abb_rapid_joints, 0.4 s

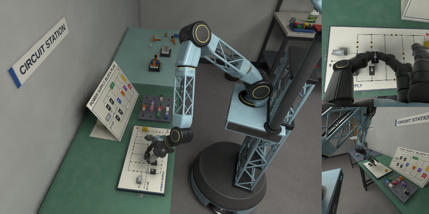R joints -20 50 48 117 77 -59 35, 530 504 87, 60 7 -80, 18 -98 5, 11, tips 0 -19 174, 30 98 175, 0 15 177, -30 98 176. Torso joints 516. Camera 243 1141 1127, 23 -68 -70, -94 -35 2
MoveAbsJ [-20.1,49.5,48.1,117.3,77.2,-58.5,35.2], vmax, fine, tool0;
g_MoveTo 10.7;
Set_thumb [0.0,-18.8,174.5];
Set_index [30.3,97.6,175.5];
Set_middle [0.0,15.3,177.2];
Set_ring [-30.3,97.6,175.5];
Set_torso [516.0];

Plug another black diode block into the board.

MoveAbsJ [-20.7,49.9,48.2,117.0,76.7,-58.6,35.4], vmax, fine, tool0;
g_MoveTo 0.6;
Set_thumb [0.0,8.8,160.3];
Set_index [30.3,98.0,175.4];
Set_middle [0.0,-28.3,150.6];
Set_ring [-30.3,97.9,175.4];
